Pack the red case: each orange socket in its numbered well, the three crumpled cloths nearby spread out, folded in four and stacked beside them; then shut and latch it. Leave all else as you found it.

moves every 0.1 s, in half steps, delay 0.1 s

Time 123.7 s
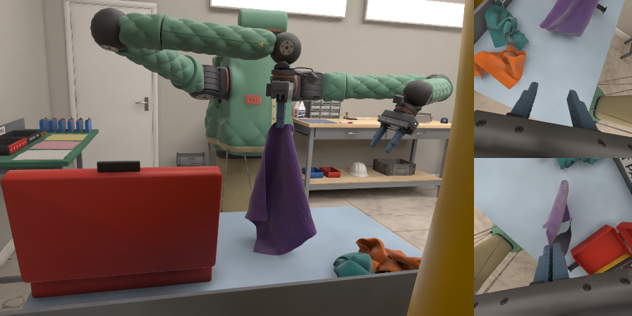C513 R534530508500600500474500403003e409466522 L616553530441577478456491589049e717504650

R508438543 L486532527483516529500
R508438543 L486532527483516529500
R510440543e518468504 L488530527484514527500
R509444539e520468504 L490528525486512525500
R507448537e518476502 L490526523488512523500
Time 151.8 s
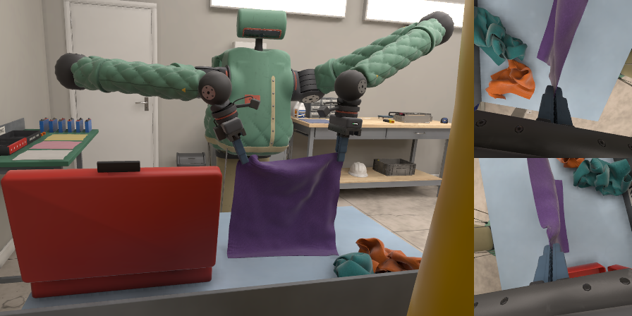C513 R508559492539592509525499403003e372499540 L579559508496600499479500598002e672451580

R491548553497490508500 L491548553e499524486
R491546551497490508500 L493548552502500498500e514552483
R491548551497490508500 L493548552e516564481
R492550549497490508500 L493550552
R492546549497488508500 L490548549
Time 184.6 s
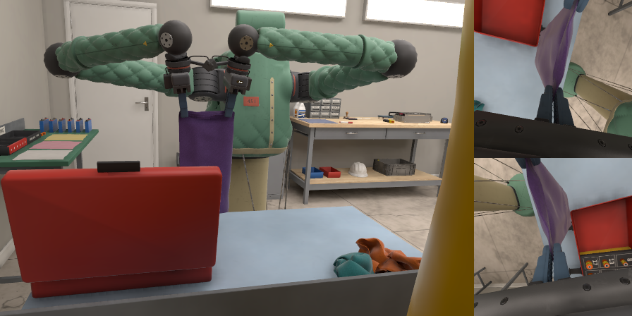C513 R468529514507596527520525405005e355489561 L499528521481596521480475595004e631481543

R550504571514500501500 L550506569516500503500e549528514
R544508566514502503500 L544508566514502503500
R528506545 L528506545
R511500517504500500500 L510502519504500500500
hold
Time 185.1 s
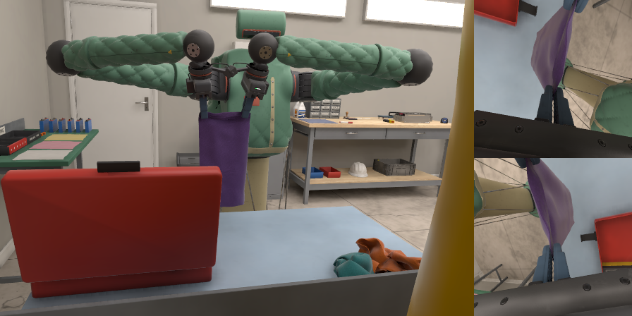C513 R477531527506593535519534408005e358488557 L508530534479593530480466592004e642485546

hold
hold
hold
R508496505
L506498503
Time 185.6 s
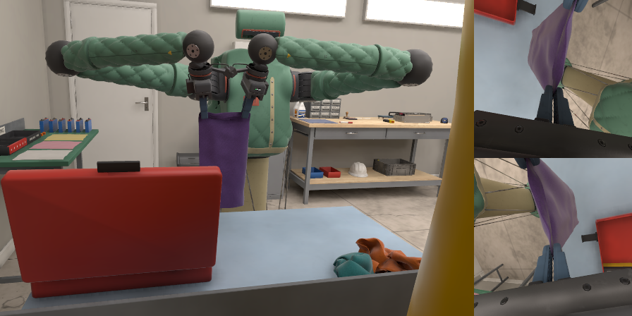C513 R477531527506593536519534408005e359488557 L508530533479593530480466592004e642486547

R504498502
hold
hold
L502496504
hold
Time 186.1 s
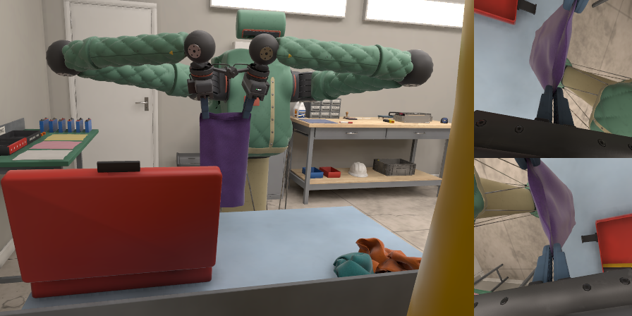C513 R477531527506593536519534408005e359488557 L508530533479593530480466592004e642486547

hold
hold
R519504532506500501500 L517506532506500501500
R535512561512500503500 L535514561512500503500
R542516574514500503500e522498474 L544516572514500503500
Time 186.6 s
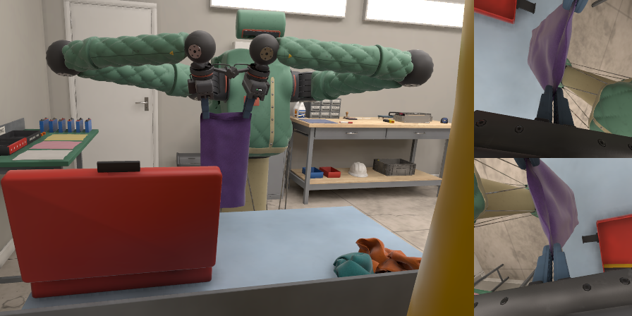C513 R479532531505592538519536409005e360489554 L510531538479592533480463591004e647489549

R542516572514500503500 L542514572514500503500e539532517
R540516570514500503500 L538516572514500503500e538530519
R536518569514502501500 L536518569514502503500e536536519
R536518569514502501500 L536518569514502503500e538538521
R538518570514500501500 L536516569514500501500e542534524
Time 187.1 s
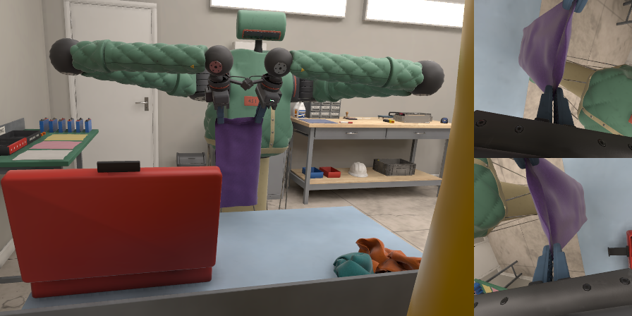C513 R490538550503587549518548414005e366488548 L521537556476587544482452586004e659496555

R538518566512500503500 L538518566514500501500e542534526
R535520561512500503500 L535522563512500503500
R527524557512500501500 L527526557510500503500
R518530548510500501500 L520530548510500501500
R510538541506500501500 L510538541508502501500
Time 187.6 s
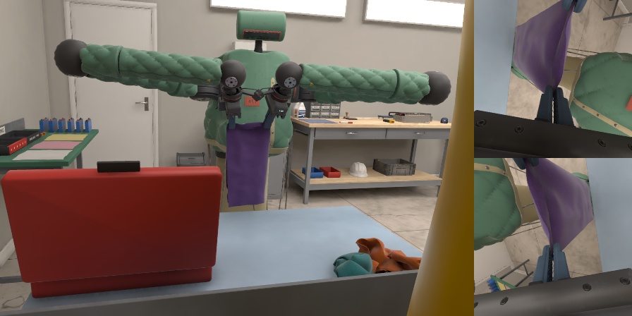C513 R499544566501581558517557420005e373490540 L530543572474581552482443580004e668504561

R503542532504500500500e511518487 L503542534506500501500
R500546528504502500500 L500546528504500500500
R498550522 L500550522502500502500
R498554518502500500500 L500554518e502540504
R501556514 L501556514e498532502
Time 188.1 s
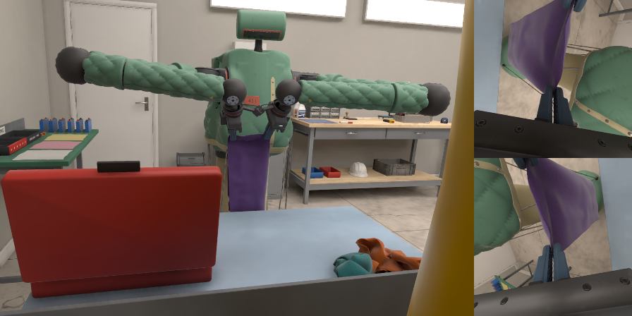C513 R499559573501579562517561422005e374497539 L530558580474579556483439578004e669513562

R501560510e507528491 L501560512
R499564508498500502500 L499566508
R500564504 L500564504498500500500
R500568502496500500500 L502568504
R502570502e509532491 L502570502496500500500e500532504
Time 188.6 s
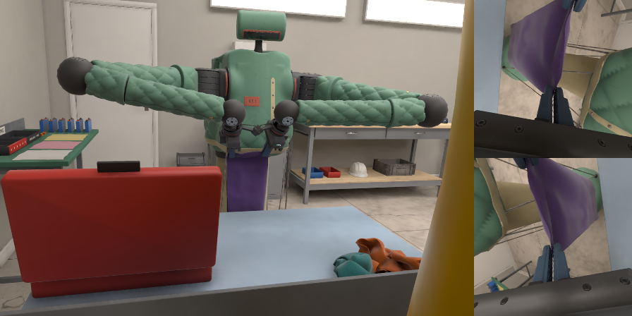C513 R498575575500579561516560422005e376505537 L530574582474579555483440578004e669524563

R502568502496500500500e513530489 L502570502e496534504
R502570502496500500500e513532489 L504570500496500498500e497544506
R502570500e511534491 L504570502e495546506
R500570500496500500500e513534491 L502570502496500500500e495538506
R500568502e513534491 L500568500e495538506
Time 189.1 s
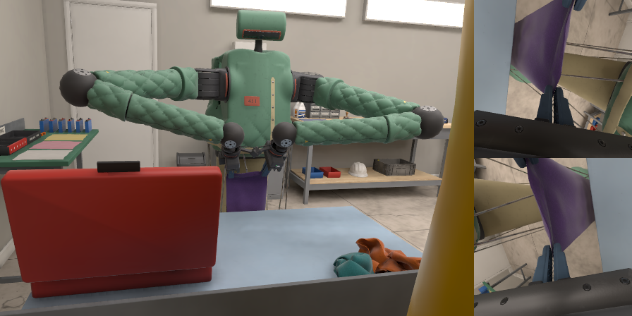C513 R499595574501581559517558420005e379514534 L530594581475581554483442579004e667533564

R502566502496500500500e513534491 L502566500496500500500e495536506
R502560500e513530493 L502562502e497536506
R500550502498500500500e510526495 L502552502e497530506
R500540502e508520495 L502540502498500500500
R502528502498500500500 L502526502
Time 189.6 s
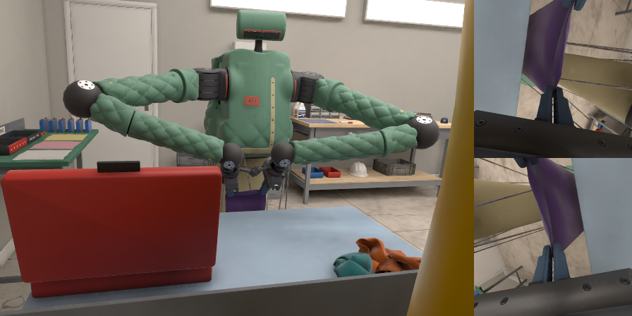C513 R498613574502582557517556419005e381521533 L530612581475582552483444581004e666542565

R502516500 L502516502
hold
hold
R500498504
hold
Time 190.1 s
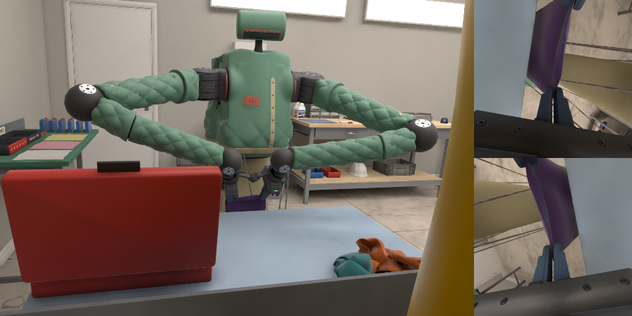C513 R498615574502582557517556419005e382522533 L530614581475582551483444581004e666543565

hold
hold
hold
hold
hold
hold
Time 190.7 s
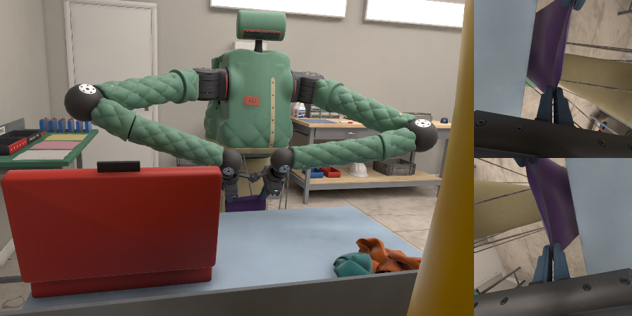C513 R498615574502582557517556419005e382522533 L530614581475582551483444581004e666543565

hold
R502498498 L502500500
R503502494498500500500 L503504494498500500500
R505504486496500500500 L505508488496500498500
R506508480496500500500 L506510482496500498500
R507510470494500499500 L506512472494500499500
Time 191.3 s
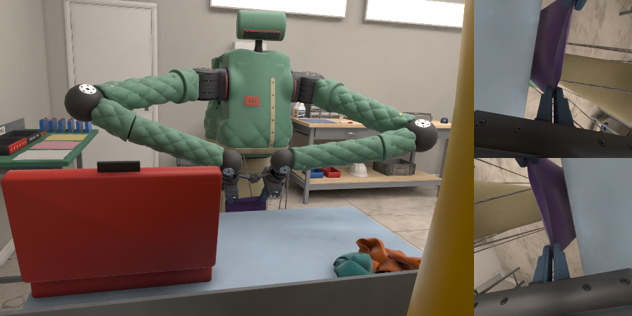C513 R499616572502583555518554418005e382523532 L530616579476583550482446582004e666543565

R507512464492500499500 L507514464492500499500
R510508459492500499500 L510512457492498497500
R512506453492500499500e513494489 L510510453492500497500e497490494
R513504447494500497500e515492487 L513506447492500499500e497486494
R513502445494500497500 L513502445494500499500
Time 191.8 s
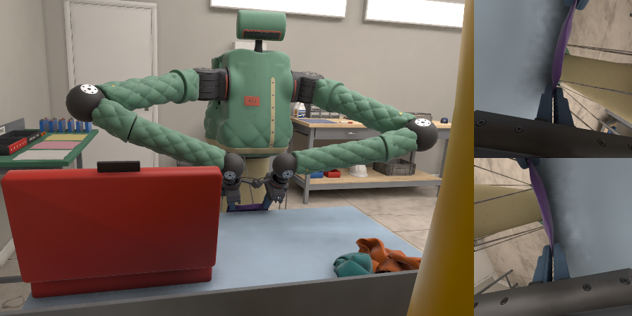C513 R502620558503587550519548415005e385521530 L533620565477587544481452586004e665541564

R513500443492500499500 L515500443494500499500
R515498441492500499500 L515500443492500499500
R515498443494500499500 L515500441492500497500
R513500441494500499500e521494486 L515498441494500497500e491488489
R513500439492500499500e521492484 L513498441494500497500e491488489
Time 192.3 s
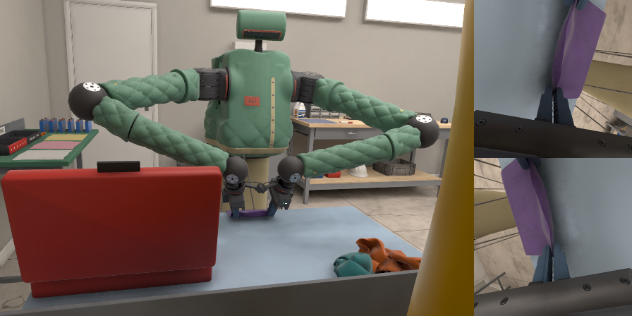C513 R505620544504589546519544412005e388520528 L536620551478589540481456588004e665538563

R513498441492500499500e521496486 L513500441492500499500e493492491
R515498443494500499500e519500486 L515500441492500499500
R515498443494500497500e521500486 L515498441494500499500
R515498439492500499500 L515498441494500497500
R513498441492502499500 L515498441492500497500
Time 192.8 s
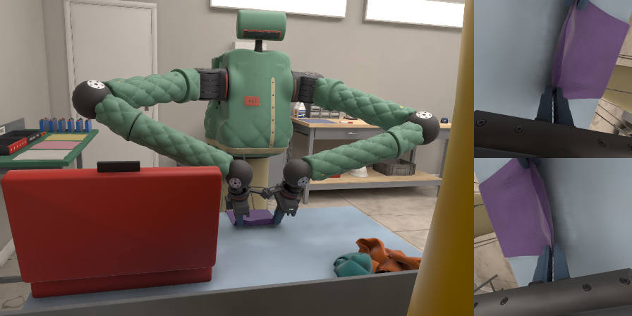C513 R508621527505591541520539410005e393519525 L540621534478591535481461590004e663535561

R513498443492500499500 L515498441492500499500
R513498441492500499500e527500484 L513498443492500499500e487496489
R515498441492500497500e530498483 L515498443492500497500e483494486
R515498441492500497500 L515498441492500497500e483496486
R515498441490500499500 L515498441490500499500e481500486
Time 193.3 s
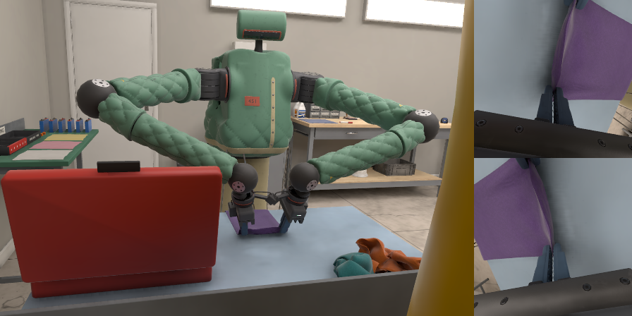C513 R512621508507594534520532408005e398518522 L544621515480594529480467592004e661533558

R513498441490500499500 L515498441490500499500e483500488
R513498439492500499500 L515498439490500497500e479502486
R513498441492500499500 L515500441490500497500e479502486
R513498441490500499500 L515500441492500497500e479502486
R513498441490500497500 L515496441492498499500e479500486
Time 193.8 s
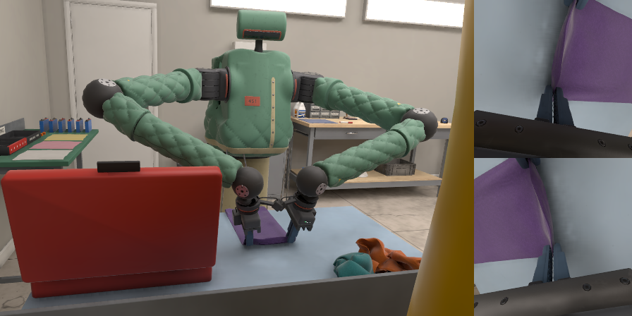C513 R516621493508596528520526406005e403517518 L547622500481596522480474594004e657531556

R513498441490500497500 L515498441490500499500
R515496443490500499500 L515498441490500497500
R515496441490500499500 L515498441490500497500
R513498439492500499500 L515496441490500497500
R513498441492500499500e540508483 L515496441492500497500e468504481
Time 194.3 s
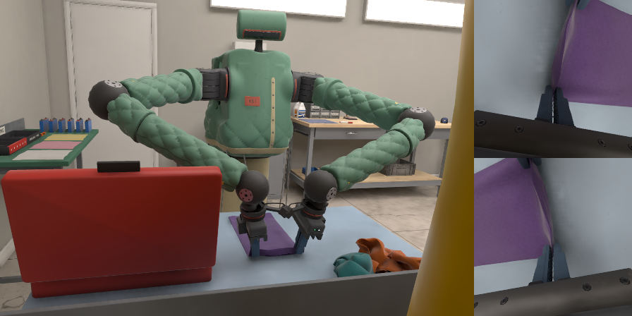C513 R519621476509597521521519404005e409519516 L551622483483597515479481596004e653531553

R513496443490500499500e540506483 L515498441492500497500e466506481
R513496441490500497500e539510485 L513496441490500499500e469504483
R513498445490500497500 L513496447490500499500
R512496455 L512496455492500497500
R509496463494500499500 L511498465494500497500
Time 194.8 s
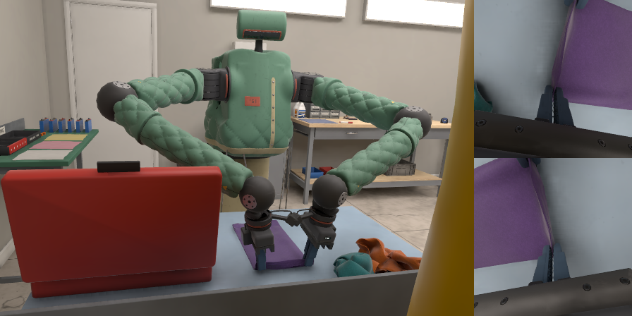C513 R523622460511598514521512403005e416519513 L554622467484598508479488597004e648530550

R506496474494500499500 L508498475
R505496486 L505496486496500500500
R502496496 L505496494
hold
R500496502
